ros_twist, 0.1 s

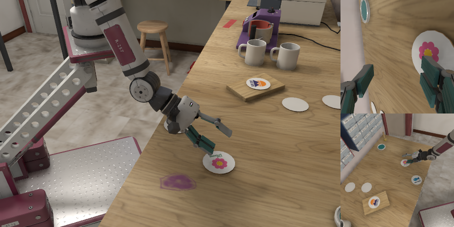R 456 -629 80, 66 -50 -56, -44 34 -83, 68. Camera 117 -1203 630, 27 77 -58, 94 -34 -2

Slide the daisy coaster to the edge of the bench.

twist: {linear: {x: -0.008, y: -0.010, z: -0.002}, angular: {x: -0.04, y: -0.02, z: -0.01}}
gripper: {position: 0.068}
